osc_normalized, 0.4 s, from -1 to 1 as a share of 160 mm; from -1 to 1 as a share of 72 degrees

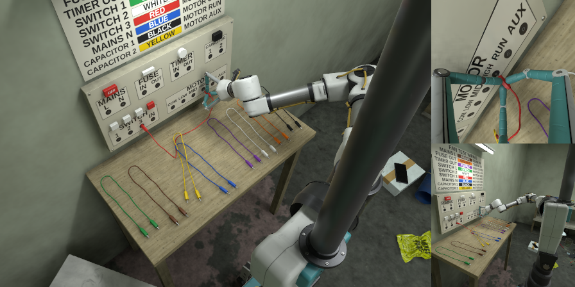R 734 -326 90, 77 3 -64, -64 -1 -77, 9, tips 0 -8 166, 11 6 166, -11 6 166. Base. Camera -17 295 1036, 44 -41 -80, -66 -75 1

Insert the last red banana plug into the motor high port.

[0.021, -0.006, 0.035, 0.005, -0.092, 0.001, 1.00, 0.000, 0.000, 0.000, 0.000, 0.000, 0.000, 0.000, 0.000, 0.000, 0.000, 0.000, 0.000]
